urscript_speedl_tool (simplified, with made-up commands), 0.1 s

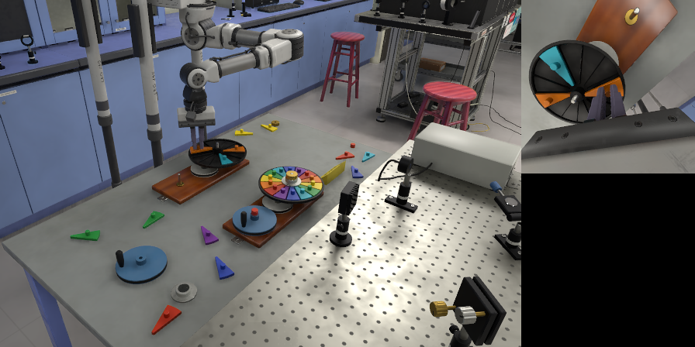R -185 600 1157, 0 100 0, -98 0 -21, 10. Base. Camera 693, 1 52 85, 100 -2 0

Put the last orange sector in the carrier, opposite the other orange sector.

speedl(in_tool([0.000, 0.000, 0.047, 0.00, -0.01, -0.07]), a=5)
rq_move(238)
set_base([0.000, 0.000, 0.00])
